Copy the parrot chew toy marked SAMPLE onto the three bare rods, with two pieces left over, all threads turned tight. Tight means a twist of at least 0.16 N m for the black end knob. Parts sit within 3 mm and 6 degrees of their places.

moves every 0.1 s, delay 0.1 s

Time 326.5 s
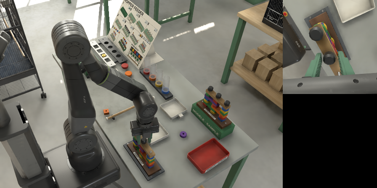C546 R505752428500600501595500530035e448620424

R499499499500447500500
R500499500500457500500
R500500500500469500500
R500500500500483500500
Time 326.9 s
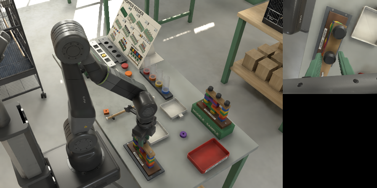C546 R505752428500600500552500585035e448620424

hold
hold
R500500500500500500465
hold
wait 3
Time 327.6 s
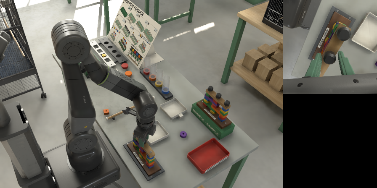C546 R505752428500600500544500590035e448620424

hold
hold
hold
R500500501500523500500
R500500501500547500500
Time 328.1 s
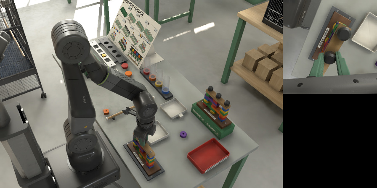C546 R505752428500600501548500588024e448620424

R499500500500554500500
R499500500500554500500
R499500501500554500500
R500500501500554501500
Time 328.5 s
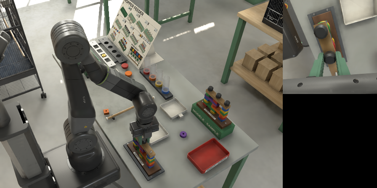C546 R505752428500600501597500525024e448620424

R500500500500555501500
R500500500500555500500
R499500500500554500500
R500500501500554501500
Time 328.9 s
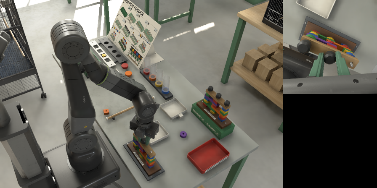C546 R504752428501600500583500445024e448620424

R500500501500555501500
R500500500500555501500
R500500500501554500500
R500500500501554500500
